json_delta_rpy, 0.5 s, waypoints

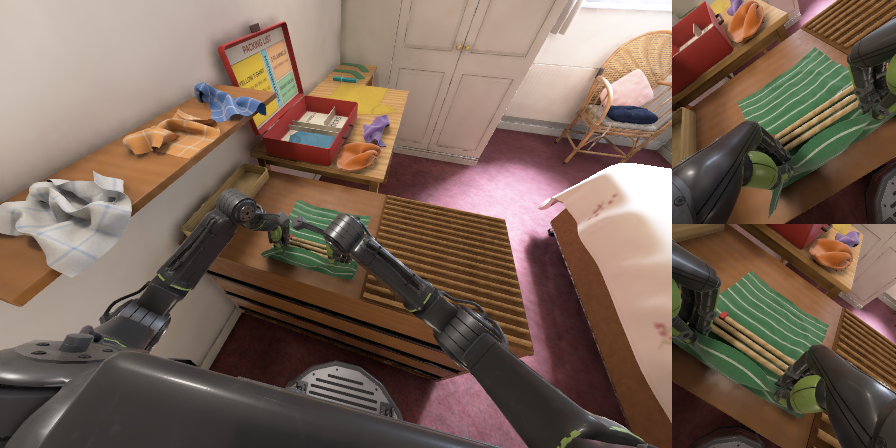R 423 99 747, -24 15 -96, 97 -5 -25, 0, tips 14 39 125, 21 50 126, 4 48 126, -12 47 122, -28 49 109. L 439 254 747, -27 -10 -96, -96 15 25, 0, tips 15 -41 125, 21 -52 126, 4 -48 126, -12 -47 122, -27 -49 109. Base. Head 12 50. Camera 97 18 1314, 63 13 -77, 21 -98 0

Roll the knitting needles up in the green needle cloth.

{"right": {"position": {"x": 23.2, "y": -3.3, "z": -10.0}, "rotation": {"roll": 0.7, "pitch": 13.2, "yaw": 0.2}, "thumb": {"thumb_x": 1.5, "thumb_y": 12.5, "thumb_z": -3.7}, "index": {"index_x": -0.6, "index_y": -7.9, "index_z": -2.7}, "middle": {"middle_x": 0.9, "middle_y": -3.3, "middle_z": -1.9}, "little": {"little_x": 0.5, "little_y": -0.7, "little_z": -0.8}}, "left": {"position": {"x": 20.8, "y": -1.7, "z": -10.0}, "rotation": {"roll": 2.0, "pitch": 13.1, "yaw": 0.2}, "thumb": {"thumb_x": 1.5, "thumb_y": -11.2, "thumb_z": -3.2}, "index": {"index_x": -0.2, "index_y": 8.9, "index_z": -2.4}, "middle": {"middle_x": 1.0, "middle_y": 3.5, "middle_z": -1.3}, "ring": {"ring_x": 0.0, "ring_y": -0.6, "ring_z": 0.0}, "little": {"little_x": 0.1, "little_y": 0.0, "little_z": 0.0}}, "base": {"forward": -0.1, "left": 0.0, "turn_left": 0.0}, "head": {"pan": -0.1, "tilt": 0.0}}
